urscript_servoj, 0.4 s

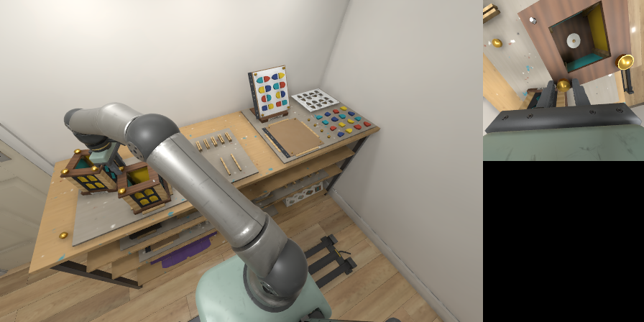R joints -28 51 8 59 -6 70 144, 607 354 170, 0 0 -100, -95 32 0, 32. Torso joints 579. Base. Camera 2 116 727, 58 -29 -76, -44 -90 0
servoj([-0.4863, 0.8878, 0.1430, 1.0372, -0.1130, 1.2237, 2.5133])
rq_move(180)
set_torso([0.579])
set_base([0.000, 0.000, 0.0000])

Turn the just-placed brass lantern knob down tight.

servoj([-0.4825, 0.8877, 0.1513, 1.0378, -0.1198, 1.2237, 2.4831])
rq_move(168)
